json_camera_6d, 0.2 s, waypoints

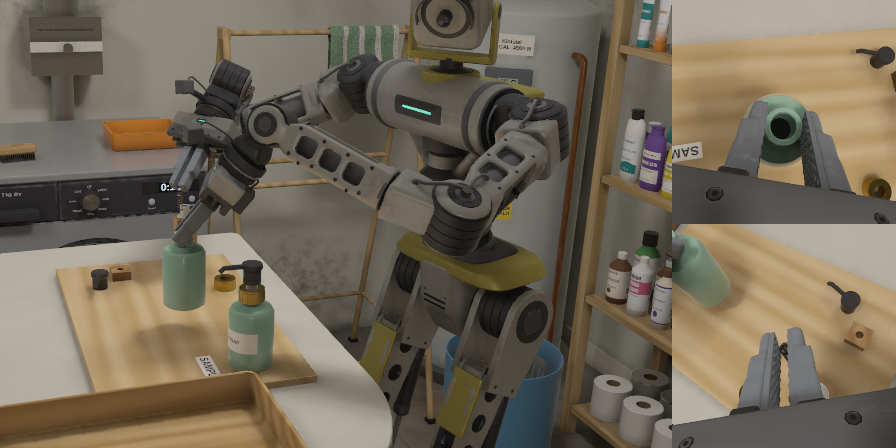R -255 -69 1620, -35 85 -39, -89 -19 41, 8. L -224 12 1445, -65 73 22, -3 -32 95, 26. Base. Camera 653, 4 -95 -32
{"right": {"position": [-0.255, -0.069, 1.620], "rotation": [-0.276, -0.488, -0.828, -0.894, -0.185, 0.408], "gripper": 0.008}, "left": {"position": [-0.224, 0.012, 1.445], "rotation": [-0.762, -0.606, -0.227, -0.031, -0.317, 0.948], "gripper": 0.026}, "base": [0.000, 0.000, 0.000]}

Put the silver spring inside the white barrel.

{"right": {"position": [-0.228, -0.071, 1.618], "rotation": [-0.315, -0.495, -0.810, -0.870, -0.191, 0.455], "gripper": 0.005}, "left": {"position": [-0.227, 0.025, 1.478], "rotation": [-0.752, -0.649, -0.121, 0.117, -0.311, 0.943], "gripper": 0.017}, "base": [0.000, 0.000, 0.000]}
